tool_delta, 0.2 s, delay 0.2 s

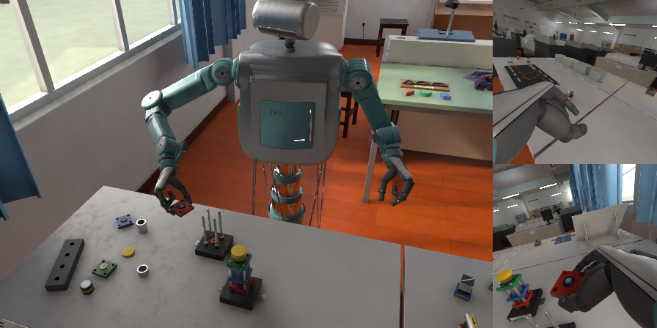R -235 777 949, 60 58 -55, -68 0 -73, 33, tips 15 14 124, 16 79 125, 7 44 63. L 401 751 923, -55 62 -56, -71 0 70, 11, tips 15 -28 124, 15 -66 125, 6 -44 74. Base. Camera 1770, -2 55 84, 100 4 0

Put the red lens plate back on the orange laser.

R535463512520500486485t502523496i502476495m500500500 L500500500500500500501t500500500i500500500m500500500 B500500500
